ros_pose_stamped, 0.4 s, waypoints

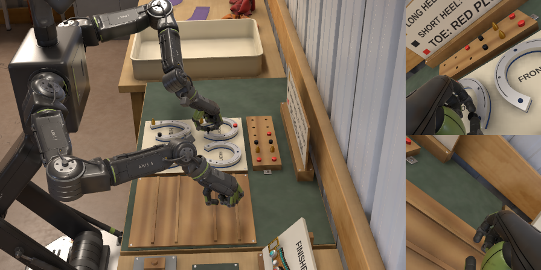R 528 -392 48, 1 -1 -100, 100 0 1, 13, tips 18 27 106, 18 67 108, 6 44 74, -10 40 66, -21 39 59. L 498 35 25, -1 -1 -100, -99 -13 1, 3, tips 18 -33 107, 18 -57 109, 7 -45 63, -10 -43 56, -22 -42 51. Base. Camera 483 -1626 1076, 0 84 -54, 100 -2 -4
right_pose: {position: {x: 0.5279, y: -0.3918, z: 0.0483}, orientation: {x: 0.709, y: 0.706, z: 0.000, w: 0.006}}
right_gripper: {position: 0.0131}
right_thumb: {thumb_x: 0.0177, thumb_y: 0.0271, thumb_z: 0.1063}
right_index: {index_x: 0.0177, index_y: 0.0667, index_z: 0.1082}
right_middle: {middle_x: 0.0065, middle_y: 0.0437, middle_z: 0.0738}
right_ring: {ring_x: -0.0101, ring_y: 0.0401, ring_z: 0.0660}
right_little: {little_x: -0.0212, little_y: 0.0392, little_z: 0.0594}
left_pose: {position: {x: 0.4985, y: 0.0350, z: 0.0249}, orientation: {x: 0.752, y: -0.659, z: -0.002, w: 0.006}}
left_gripper: {position: 0.0026}
left_thumb: {thumb_x: 0.0180, thumb_y: -0.0334, thumb_z: 0.1067}
left_index: {index_x: 0.0184, index_y: -0.0572, index_z: 0.1091}
left_middle: {middle_x: 0.0066, middle_y: -0.0447, middle_z: 0.0626}
left_ring: {ring_x: -0.0100, ring_y: -0.0431, ring_z: 0.0559}
left_little: {little_x: -0.0217, little_y: -0.0416, little_z: 0.0510}
base: {forward: 0.0000, left: 0.0000, turn_left: 0.000}

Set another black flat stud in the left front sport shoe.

right_pose: {position: {x: 0.5282, y: -0.3918, z: 0.0483}, orientation: {x: 0.709, y: 0.706, z: -0.001, w: 0.007}}
right_gripper: {position: 0.0125}
right_thumb: {thumb_x: 0.0176, thumb_y: 0.0272, thumb_z: 0.1062}
right_index: {index_x: 0.0178, index_y: 0.0661, index_z: 0.1082}
right_middle: {middle_x: 0.0065, middle_y: 0.0434, middle_z: 0.0736}
right_little: {little_x: -0.0209, little_y: 0.0389, little_z: 0.0595}
left_pose: {position: {x: 0.4985, y: 0.0337, z: 0.0239}, orientation: {x: 0.752, y: -0.659, z: -0.002, w: 0.006}}
left_gripper: {position: 0.0000}
left_thumb: {thumb_x: 0.0182, thumb_y: -0.0403, thumb_z: 0.1028}
left_index: {index_x: 0.0202, index_y: -0.0481, index_z: 0.1032}
left_middle: {middle_x: 0.0066, middle_y: -0.0448, middle_z: 0.0626}
left_ring: {ring_x: -0.0101, ring_y: -0.0434, ring_z: 0.0557}
left_little: {little_x: -0.0213, little_y: -0.0416, little_z: 0.0510}
base: {forward: -0.0001, left: -0.0001, turn_left: 0.000}
